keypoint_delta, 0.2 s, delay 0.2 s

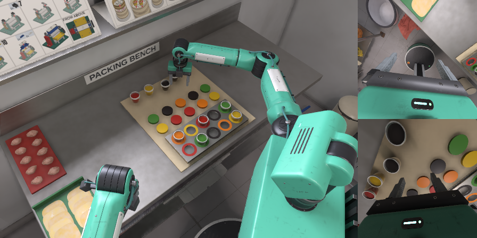R 31 986 979, 0 100 -1, 100 0 -9, 70. L -133 822 277, 0 100 0, 35 0 94, 110. Base. Camera 1083, 2 80 60, 100 -3 0

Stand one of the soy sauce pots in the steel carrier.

R435507537499500502499500502 L500500500500501500500501500 B500500500
